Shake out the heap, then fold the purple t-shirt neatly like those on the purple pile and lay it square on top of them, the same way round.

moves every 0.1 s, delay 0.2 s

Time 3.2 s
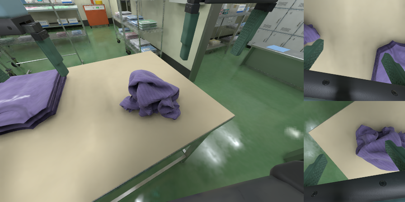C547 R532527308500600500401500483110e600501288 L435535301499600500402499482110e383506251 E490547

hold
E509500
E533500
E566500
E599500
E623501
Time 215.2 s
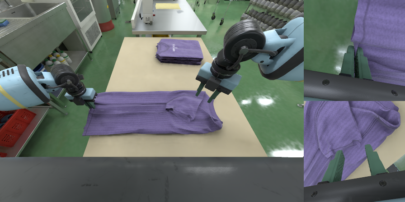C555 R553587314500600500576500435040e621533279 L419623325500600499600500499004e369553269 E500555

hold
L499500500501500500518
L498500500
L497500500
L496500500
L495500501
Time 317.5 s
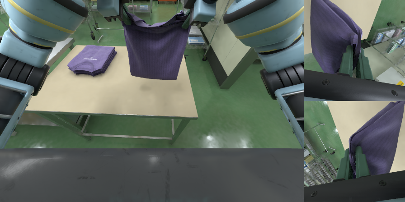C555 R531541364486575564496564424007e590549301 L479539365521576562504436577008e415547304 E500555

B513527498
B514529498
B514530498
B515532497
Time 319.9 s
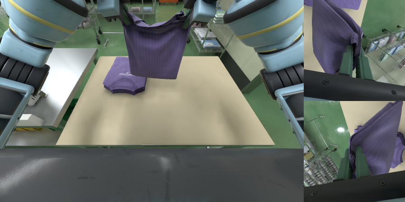C555 R531541364486575564496564424007e590549301 L479539365521576562504436577008e415547304 E500555

B515530497
B514529498
B513527498
B511525498
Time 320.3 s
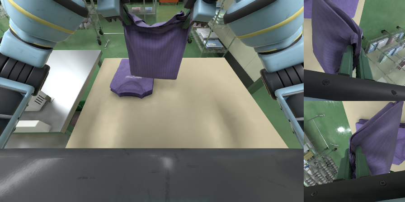C555 R531541364486575564496564424007e590549301 L479539365521576562504436577008e415547304 E500555

B510522499
B510520499
B509518499
B507516498
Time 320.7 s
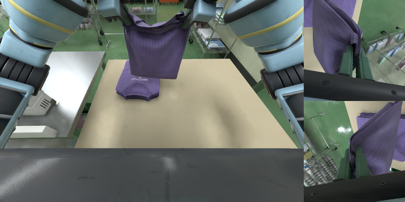C555 R531541364486575564496564423007e591549301 L479539365521576562504436577008e415547304 E500555

B506513499
B505511499
B504508499
B503505499
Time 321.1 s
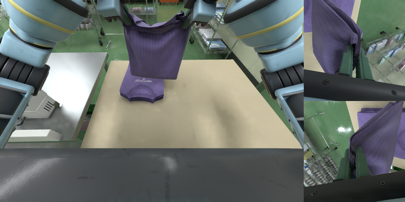C555 R531541364486575564496564423007e591549301 L479539365521576562504436577008e416547304 E500555

B502503500
hold
hold
hold
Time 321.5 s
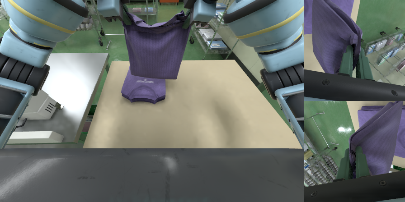C555 R531541364486575564496564423007e590549301 L479539365521576562504436577008e415547304 E500555

hold
hold
hold
hold
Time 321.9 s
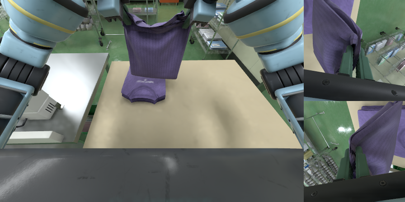C555 R531541364486575564496564424007e590549301 L479539365521576562504436577008e415547304 E500555

hold
R498501506501500500500 L498501507501500500500
R497503513502500500500 L497503513502500500500
R496504516502500500500 L496505516502500500500
R496503516503500500500 L496504516503500500500
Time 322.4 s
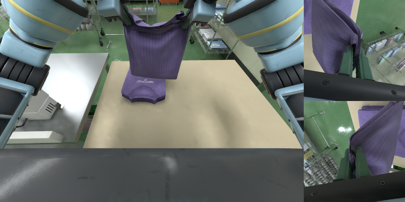C555 R531541365486575565496565424007e590549302 L479539366521575562504436576008e415547304 E500555

R495502515503500500500 L496503515503500500500
R496503515503500500500 L496502515503500499500
R496503515503500500500 L496503516503500499500
R496503515503501500500 L496503516503500500500
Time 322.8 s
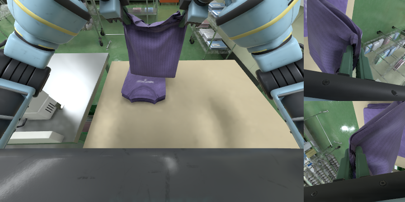C555 R529542372486573567496568426007e588550302 L477541373521573565504433574008e415548304 E500555

R496502515 L496504515503500500500
R496502515502500500500 L496503515503500500500
R496503515503500500500 L496503515503500500500
R496503515503500500500 L497503515
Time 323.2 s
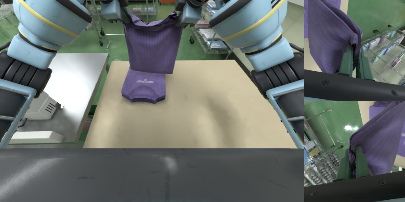C555 R527544379486570570496570429007e585550303 L475542380521570568504430571008e415549304 E500555

R496503515503500500500 L496504515502500500500
R496503515503500500500 L496503516503500499500
R496503515503500500500 L496503516503500500500
R496503515503500500500 L496503515503500500500
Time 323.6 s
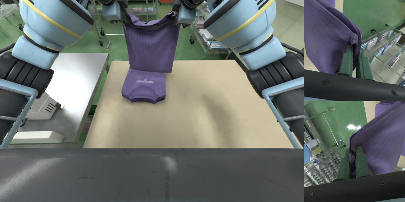C555 R525545385487567573496573432007e582550304 L474544387521568570504427569008e415550304 E500555

R496502515503500500500 L497503515503500500500
R496502515503501500500 L496503515503500499500
R496502515503501500500 L496503515503500500500
R496503515503500500500 L496503515503500500500
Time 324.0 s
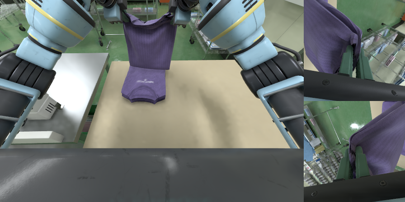C555 R524547392487564575497576435007e579550304 L472546393522565573504425566008e417551304 E500555

R496503515503500500500 L497503515503500500500
R496503515503500500500 L496503516503500500500
R496503514503500500500 L496503516503500500500
R497503515503500500500 L496503515503500499500
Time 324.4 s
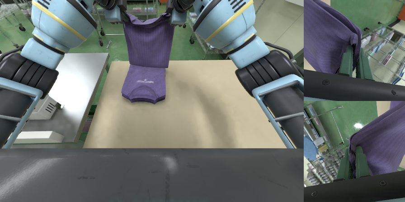C555 R522548399487561578496578438007e575550305 L470547400522562575504422563008e418551305 E500555

R496502515503500500500 L496503515504500499500
R496502515503500500500 L496503515503500500500
R496502515503500500500 L496503515503500500500
R496502515503501500500 L496502515503500500500
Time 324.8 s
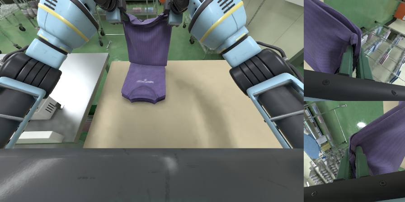C555 R520549405487558580497581441007e570549306 L469549407523558578503419559008e420551305 E500555

R496503515503501500500 L496503516503500500500
R496503515503500500500 L496503516503500500500
R496503515503500500500 L496504515503500500500
R496502514503500500500 L497503514503500500500
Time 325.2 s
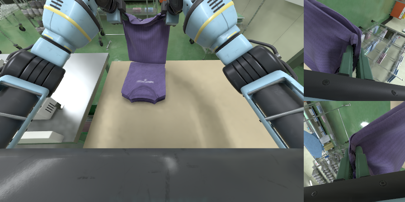C555 R519551412488555583496583444007e565547306 L467550414523555580504417556008e424550306 E500555

R497501508 L497501509
hold
hold
L501499499501500500500
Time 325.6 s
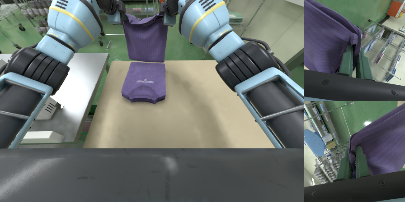C555 R517552418488552584497585447007e559545306 L465552419523553582504416554008e427548306 E500555

L500500500
hold
hold
hold
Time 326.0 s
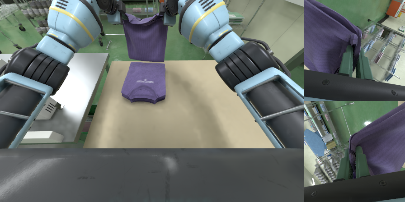C555 R517552418488552584497585447007e559545306 L466552419523552582504415553008e427548306 E500555

hold
L501499500
hold
L500499500
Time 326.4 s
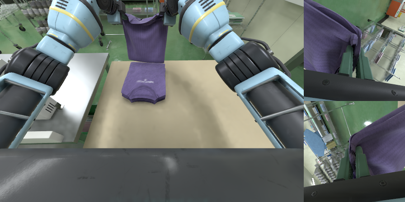C555 R517552418488552584497585447007e559545306 L465552419523552582504415553008e427548306 E500555

hold
hold
hold
hold
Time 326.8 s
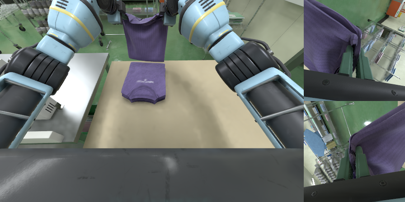C555 R517552418488552584497585447007e559545306 L466551419523552582504415553008e427548306 E500555

hold
hold
L500500500
R500502501 L500503501
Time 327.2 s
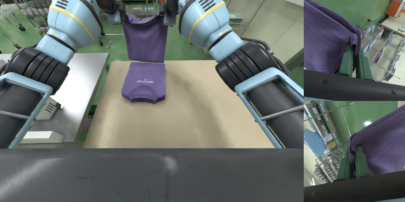C555 R517552418488552584497585447007e559545306 L466551419523552582504415553008e427548306 E500555

R501504501 L501506501
R501506501 L501508502
R501505501 L501507502501499499500
R501505501 L501507502
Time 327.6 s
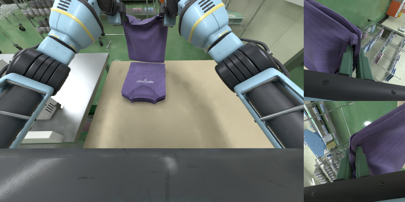C555 R517553418488552584497585447007e559546306 L466553420523552582504415553008e427549306 E500555

R501506501 L501507502
R501506501 L501507502
R501506501 L501507501
R501506501 L501507501
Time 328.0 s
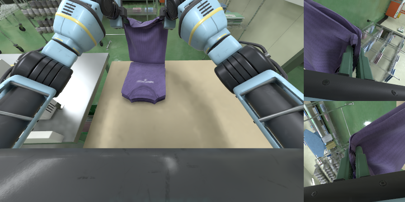C555 R518556418488552584497585447007e559547306 L466556421523552582503415553008e428550306 E500555

R500505501 L500507502
R500503501 L500505501
hold
hold
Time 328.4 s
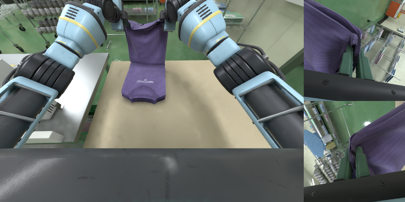C555 R518558419488552584497585447007e559548306 L466560421523552583503415553008e428552306 E500555

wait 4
R501496502502500500500 L501497502501500500500
R501493504504501500500 L501494504503500500500
R502494505504501500500 L502493504504500500500
R501496504504500499500 L501496503503500500500
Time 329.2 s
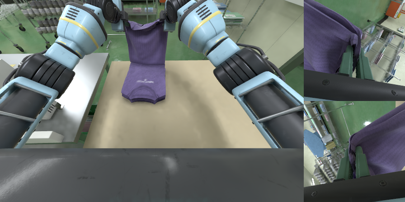C555 R518558419488551585497585448007e559548306 L467559422523551583503415552008e429552306 E500555

R501497504 L501497504503500500500
R501499505502500500500 L501499505
R500500505502500500500 L501500505502500500500
R500501504502500500500 L500500504502500500500
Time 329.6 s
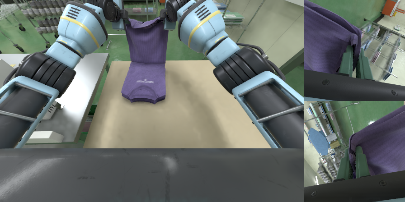C555 R519556421489547587497588452007e558548306 L467558423523548585503412548008e430551306 E500555

R500500504503500500500 L499500504502500500500
R500501504 L500500504502500500500
R500501503502500500500 L500501503502500500500
R499500502502500500500 L500501502502500500500
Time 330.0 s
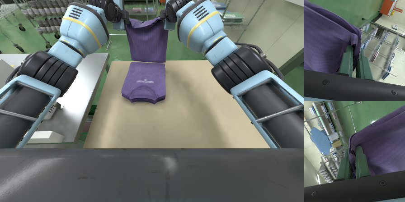C555 R519556423489545589497589455007e557548306 L467558425523546586503411546008e432551306 E500555

R501502501 L500501501
R500502500 L500502500501500500500
R500502500 L500502500
R500503500 L500503500
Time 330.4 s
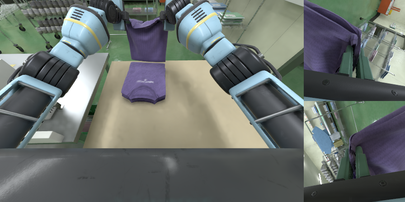C555 R519557424489543590497590457007e556548306 L467558426523544587503410544008e432551306 E500555

R500504500 L500503500
R501504500 L500504500
R500503500 L500504500
R500503500 L500504500
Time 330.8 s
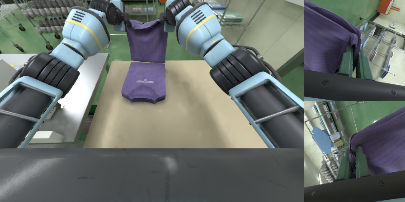C555 R519558424489543590497590456007e556549306 L467560426523543587503410544008e432552306 E500555

hold
hold
hold
hold
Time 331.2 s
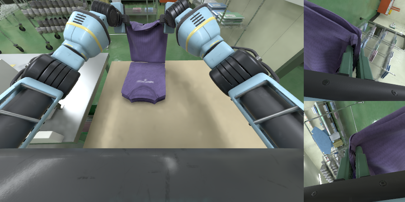C555 R519560424489543590497590457007e556550306 L467561426523543587503410544008e432553306 E500555

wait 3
R500501499 L500502499
R500503498 L500504498
R500505497499500500500 L500505498499500500500
R500505497 L500504497
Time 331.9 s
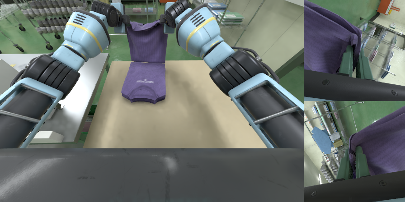C555 R519560424489543590497590457007e557550306 L467562426523543587503410544008e432553306 E500555

R500505496 L500504496
R500505496 L499505496
R500504496 L500505496
R499505495499500501500 L500505495499500500500
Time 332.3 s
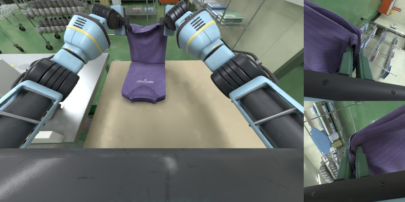C555 R519562422489544589497590456007e559552306 L467564425523544587503411545008e430555306 E500555

R499506494 L500505494
R500504494499500500500 L499504493499500500500
R500504492 L499505492499500500500
R499505491498499500500 L500504492499500500500
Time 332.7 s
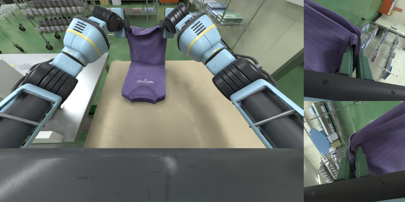C555 R519564420489545589496589455007e561555305 L467566422523545586503411546008e427558305 E500555

R499506490 L499505491
R500504490499500500500e511504499 L499504490499500500500e488505497
R499505489499500500500 L500505489498500500500
R500505489499500500500 L499505489
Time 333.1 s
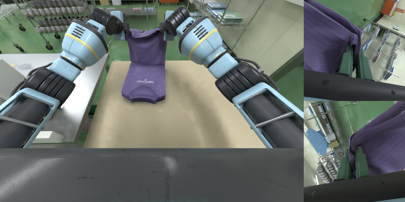C555 R518566416488547588497588453007e565558305 L467568419523547585503412547008e424561304 E500555

R499507489498500500500 L500506489499500500500
R500506490 L499506490499500500500
R499505490 L500506490499501500500
R500507489499500500500 L499507490
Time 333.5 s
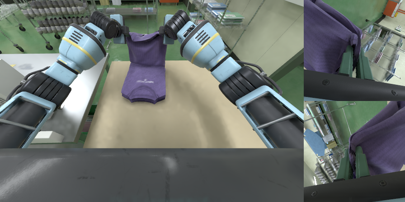C555 R518569411488549586497587451007e569561304 L466570414522549585503413549008e419564302 E500555

R499507490 L499506490499500500500
R500507490 L500507489
R499508489499500500500 L500507489499500500500
R499508489 L499507490
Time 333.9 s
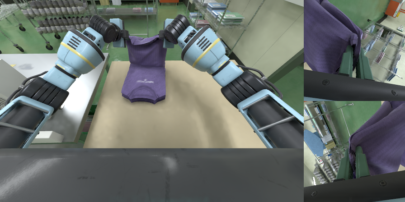C555 R518572407488550586497586450007e572564303 L466573410523550584503414551008e416567301 E500555

R499508490 L499508490
R500509490 L499509490499500500500
R500509489499500500500 L499509489
R499510489 L500509489
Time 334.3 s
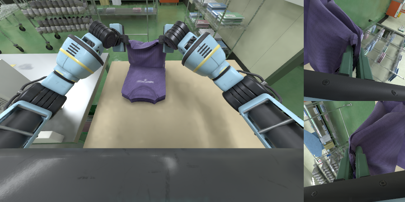C555 R517575402488550586497586449007e575568302 L466576405523551583503414551008e412571299 E500555

R499509489 L499509489
R499510489499500501500 L499510489499500500500
R500511489 L500510489
R500509490 L500510490
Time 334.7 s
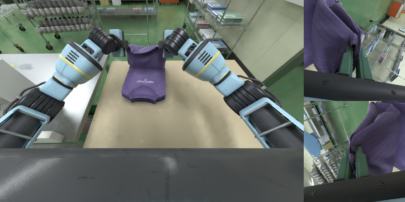C555 R517579397488551585497585448007e578571300 L465581400523551583503415552008e409575296 E500555

R500506493 L499506494
hold
hold
L501500500
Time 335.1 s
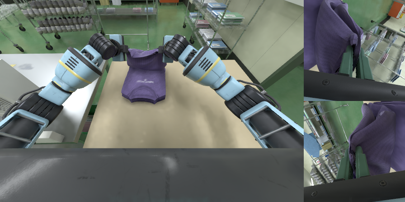C555 R517583394488552585496585447007e580575299 L465584397522552583503415553008e407577294 E500555

hold
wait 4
R500499501 L500500501
R500499503 L500500503 B498500500
R500500505 L500500505 B495500500
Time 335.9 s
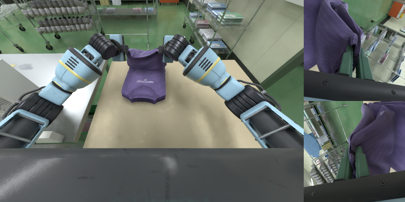C555 R517583394488552585496585447007e580574299 L465584397523552582503415553008e407577294 E500555

R500500506 L500499506 B493500500
R500499508 L500499508 B491500500
R500499511500500500500 L500499511 B489500500
R500500512 L500500513 B488500500
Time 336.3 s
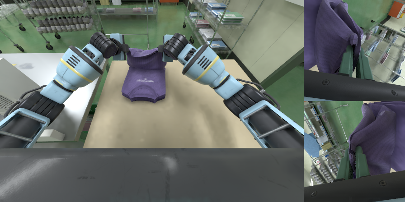C555 R517583397488552585496585447007e579574300 L465584399523552582503415553008e408577295 E500555

R500499513 L500499513 B487500500
R500499515 L499500514 B485500500
R500499515 L500499515 B484500499
R500500514 L500499515 B485500499
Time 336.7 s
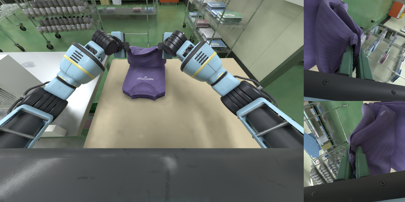C555 R517583402488552584496585447007e575572301 L465584405523552582503415553008e411575298 E500555

R501500515 L500499516 B485500500
R500500516 L500500516 B485500500
R500500514 L500500514 B486500500
R499499512 L500499513 B487500500
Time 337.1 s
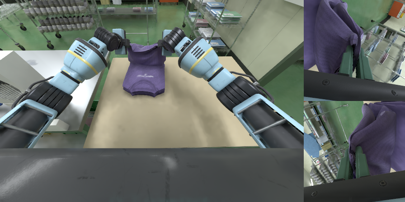C555 R517583409488552584496585447007e570568303 L465584412523552582503415553008e416571301 E500555

R500499512 L500499512 B488500500
R500500510 L500500510 B490500500
R500499508 L500500508 B493500500
R500500506 L499500506 B495500500
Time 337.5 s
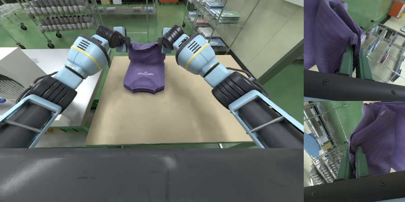C555 R517583415488552584496585447007e565565304 L466584417523552582503415553008e422568303 E500555

R501501504 L499500504 B497500500
hold
hold
hold
